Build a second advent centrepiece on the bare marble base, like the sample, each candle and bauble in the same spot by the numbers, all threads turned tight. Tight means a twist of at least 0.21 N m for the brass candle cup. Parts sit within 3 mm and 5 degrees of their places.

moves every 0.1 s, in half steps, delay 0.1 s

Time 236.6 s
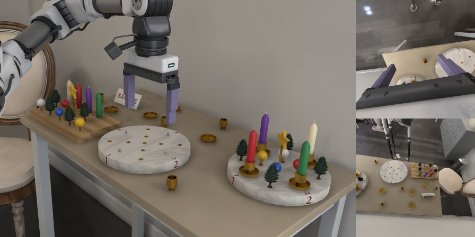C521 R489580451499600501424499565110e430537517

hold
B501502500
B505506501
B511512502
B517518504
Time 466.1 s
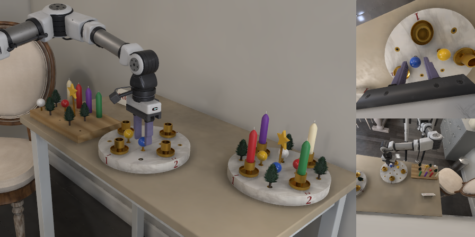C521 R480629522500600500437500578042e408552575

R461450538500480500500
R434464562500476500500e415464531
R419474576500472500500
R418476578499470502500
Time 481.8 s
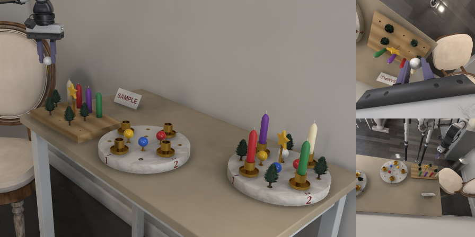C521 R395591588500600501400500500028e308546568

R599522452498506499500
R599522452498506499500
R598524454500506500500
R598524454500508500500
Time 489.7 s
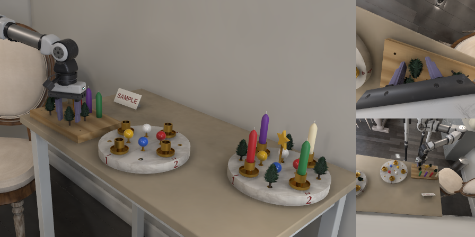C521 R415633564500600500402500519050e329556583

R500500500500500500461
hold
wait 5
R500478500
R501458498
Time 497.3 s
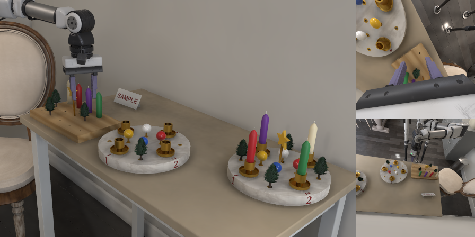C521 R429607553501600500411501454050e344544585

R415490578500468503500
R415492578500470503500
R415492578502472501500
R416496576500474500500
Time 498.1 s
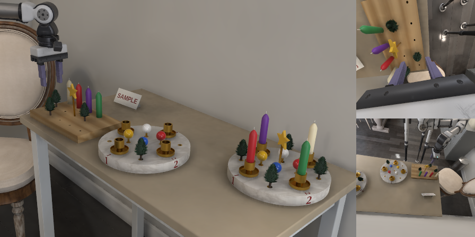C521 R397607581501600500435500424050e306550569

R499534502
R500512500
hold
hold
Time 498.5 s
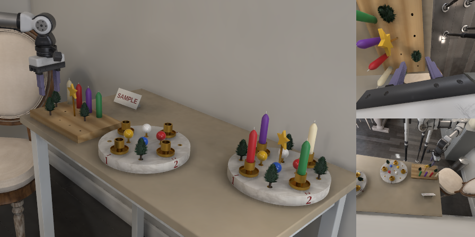C521 R394616584500600500441500419050e305553568

R500520500
R500542497
R500556497
R498556499
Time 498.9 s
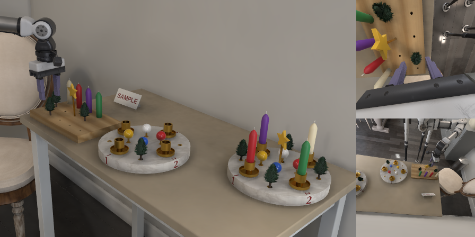C521 R394620584500600500441500419050e305555569

R500552500
R500544500
R501526498
hold
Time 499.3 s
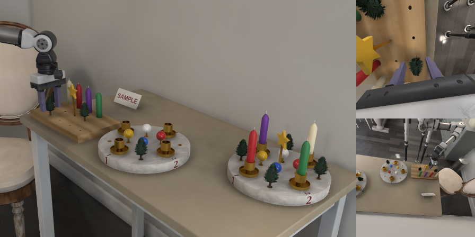C521 R394632584500600500441500419050e305560570

R500500500
R500500500500500500460
R500500500500500500460
R500500500500500500460
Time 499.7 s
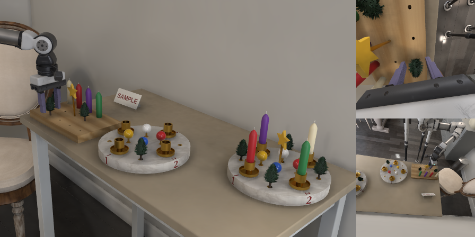C521 R394632584500600500441500419048e305560570

R500500500500500500460
hold
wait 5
R500480500
R500460500
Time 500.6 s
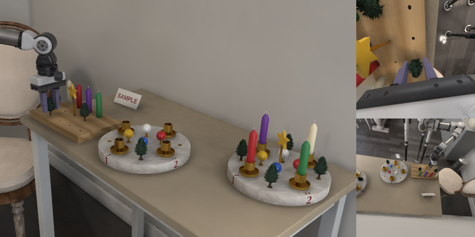C521 R394632584500600500441500419036e305560570

R503442497
R513436490500502500500
R537440471500504500500
R561452451499506502500
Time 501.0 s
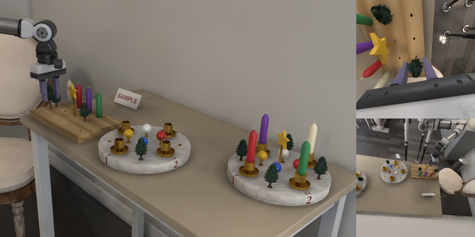C521 R396620582501600500441500419036e305555570

R575474437499506502500
R582490432500506500500
R584498429500506500500
R587500429500508500500
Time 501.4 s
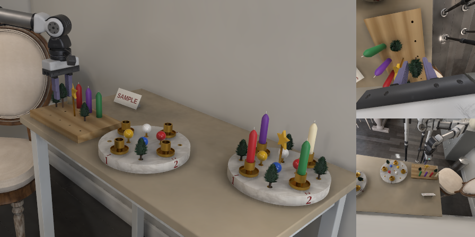C521 R411615570500600500437500422036e319550577

R586500431498508499500
R586500431498508499500
R586498431498506499500
R586498431500506500500
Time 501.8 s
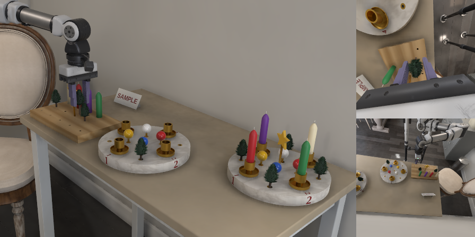C521 R426615557500600500434500425036e341547585

R586498431500506500500
R583500431500506497500
R580506434500506497500
R572516440498506499500
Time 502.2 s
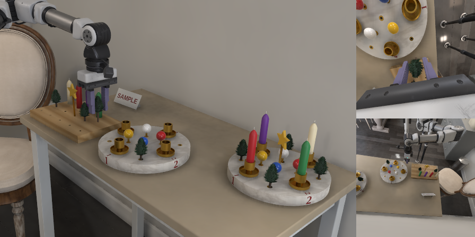C521 R446615541500600500430500428036e366545587

R547530461500504500500
R521540484
R505528497
hold
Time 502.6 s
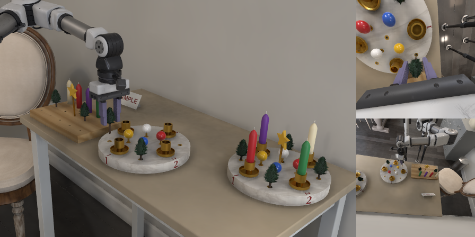C521 R454622534500600500429500430036e381548585

hold
R499500502
hold
hold
hold
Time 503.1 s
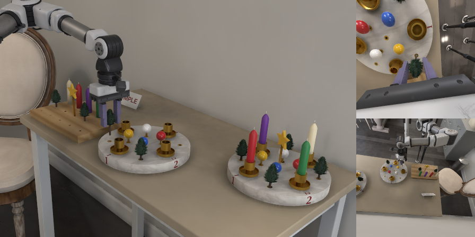C521 R454622534500600500428500430036e381548585

hold
R499500502
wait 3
R498512499
R498524499
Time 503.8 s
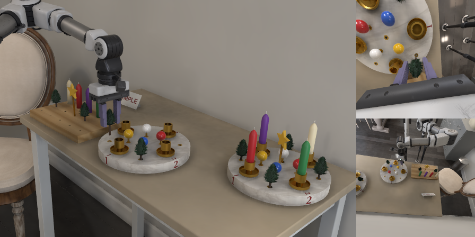C521 R454622535500600500428500430036e381548585

R498526499e501520506
R500522500
R500518500
R500514500
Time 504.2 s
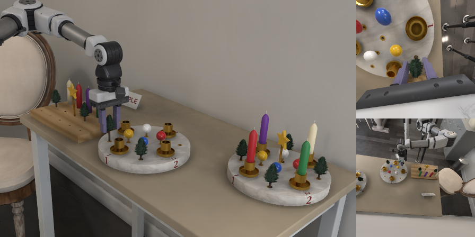C521 R454627535500600500428500430036e381551586

R500508500
hold
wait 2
R500506500
R500514500
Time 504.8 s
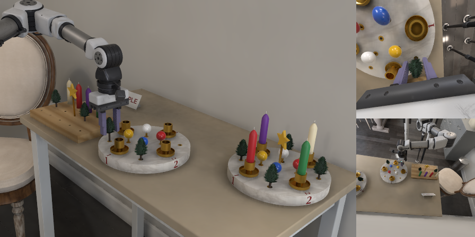C521 R454629535500600500428500430036e382552586

R500518500
R500518500500500500514
hold
R500504500
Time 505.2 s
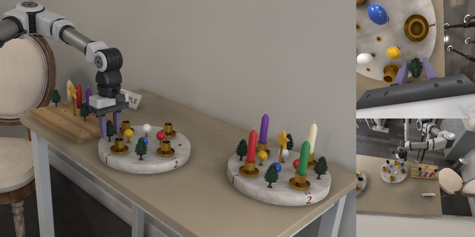C521 R454632534500600500428500430036e382554586

hold
hold
hold
hold
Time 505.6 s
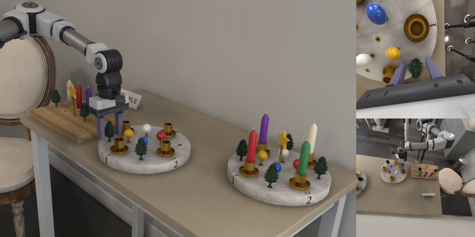C521 R454632534500600500428500430050e382554586

hold
hold
hold
hold
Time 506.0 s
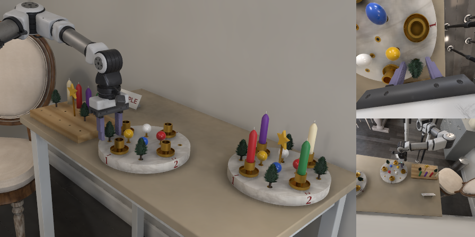C521 R454632534500600500428500430050e382554586

hold
R500480500
R500460500
R500448500
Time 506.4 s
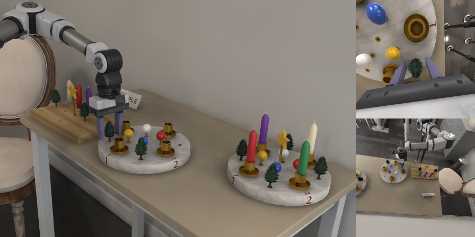C521 R454631534500600500428500430050e382554586

R500446500
R499444502500498500500
R495440506500494500500
R478440526500488500500
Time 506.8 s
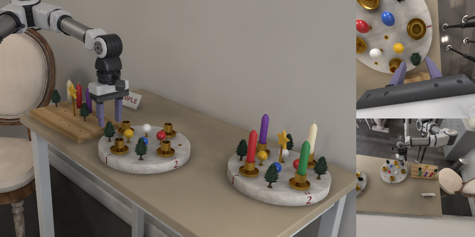C521 R454620535500600500429500430050e380548585

R459444549500484500500
R441460568499482502500
R432476579499480502500
R427486585500478500500
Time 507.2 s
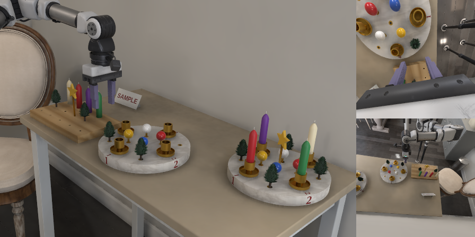C521 R446609543500600500436500423050e367543586

R427486585500476500500
R427484585502476501500
R427484585502474501500
R427484585500472500500
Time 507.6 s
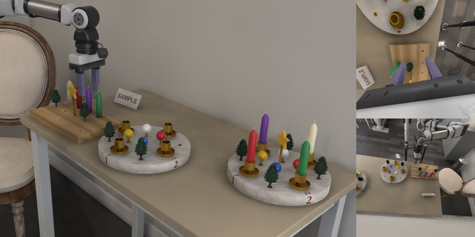C521 R433606558500600500448500415050e344543584

R427486585500472500500
R427486585502474501500
R427484585502474501500
R427484585500474500500
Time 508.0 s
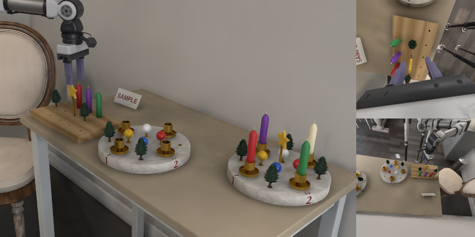C521 R417603578500600500467500406050e326543579

R427486585500476500500
R429498584500478500500
R433516582502480501500
R445548566502480501500
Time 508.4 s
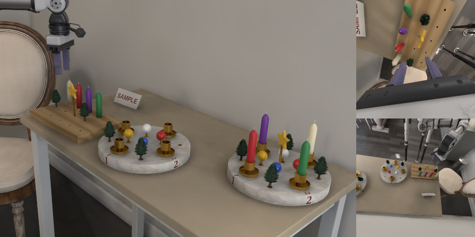C521 R402600595501600500484500401050e314545573

R460572545502482501500
R479574522500486500500
R492558509500490500500
R500532500
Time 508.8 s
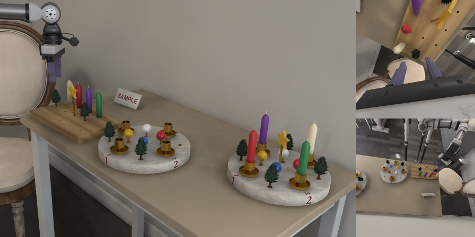C521 R393612605500600500496500400050e309551571

R501512498
hold
hold
R500520500
